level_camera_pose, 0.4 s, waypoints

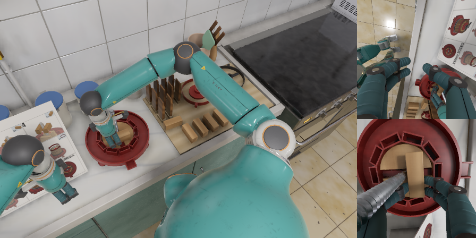R -190 821 499, 9 99 12, 46 7 -89, 22, tips 0 -19 144, 12 19 146, -12 20 146. L -269 702 261, 4 100 8, -64 -4 77, 22, tips 0 20 145, 12 -19 147, -12 -19 146. Base. Camera 924, 5 81 58, 100 -6 0
R453705375509599512546507411022t500500500i500500500m500500500 L433676315504600508436496577022t500500500i500500500m500500500 B500500500

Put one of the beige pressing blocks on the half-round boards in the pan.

R453706375509599512545507411007t500521491i500482493m500483493
